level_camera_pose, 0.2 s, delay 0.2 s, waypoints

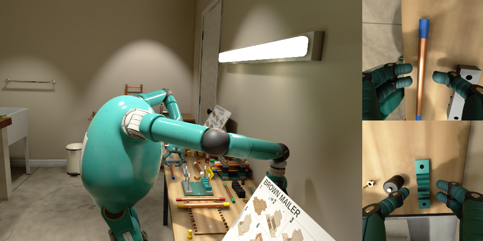R 381 535 1006, -2 100 1, 99 1 10, 46, tips 0 -32 145, 12 31 147, -12 31 147. L -34 583 1581, -16 99 -2, 98 16 11, 30, tips 0 24 129, 12 -23 131, -12 -23 131. Base. Camera 607, 1 19 98, 100 -3 0
R595634502498600501599501510046t500500500i500500500m500500500 L491646645484599498598516511030t500500500i500500500m500500500 B500500500

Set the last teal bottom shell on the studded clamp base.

R597638500499600501599501510045 L492646645484599498598516511030
